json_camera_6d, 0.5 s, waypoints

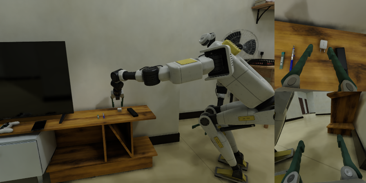R 601 373 1602, -78 28 -55, -62 -26 74, 124. L -169 112 1420, -7 68 73, 99 -6 16, 56. Camera 988, -3 -97 -24
{"right": {"position": [0.601, 0.373, 1.602], "rotation": [-0.071, -0.924, -0.376, -0.617, -0.255, 0.745], "gripper": 0.124}, "left": {"position": [-0.169, 0.112, 1.420], "rotation": [-0.150, -0.735, 0.661, 0.986, -0.061, 0.156], "gripper": 0.056}}

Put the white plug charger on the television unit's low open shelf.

{"right": {"position": [0.601, 0.374, 1.602], "rotation": [-0.071, -0.925, -0.374, -0.618, -0.253, 0.745], "gripper": 0.124}, "left": {"position": [-0.158, 0.140, 1.465], "rotation": [-0.151, -0.734, 0.662, 0.986, -0.061, 0.156], "gripper": 0.056}}
